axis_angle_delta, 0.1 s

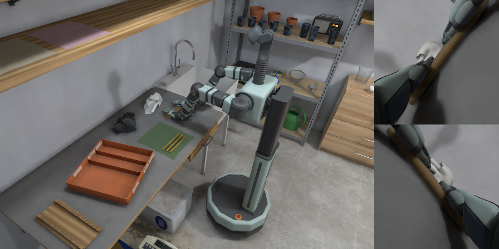R 633 -60 821, 43 9 -90, 88 18 44, 25, tips 47 87 63, 22 120 81, 3 129 85, -15 122 82. L 631 74 821, 42 -10 -90, -89 18 -43, 25, tips 47 -86 64, 22 -120 81, 4 -128 86, -15 -121 82. Base. Camera -305 1377 2039, 41 -67 -62, -84 -54 3

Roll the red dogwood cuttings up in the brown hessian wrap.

right position: -0.5 -0.1 1.7; rotation: -0.88 0.28 -0.39 0.2; gripper: 2.7; thumb: 0.0 -0.2 0.1; index: 0.0 0.0 0.0; middle: 0.0 0.0 0.0; ring: 0.0 0.0 0.0
left position: -0.5 0.0 1.4; rotation: 0.99 0.15 0.01 0.4; gripper: 2.6; thumb: 0.0 0.1 0.1; index: 0.0 0.0 0.0; middle: 0.0 0.0 -0.1; ring: 0.0 0.0 0.0
base: 0.0 0.0 0.0
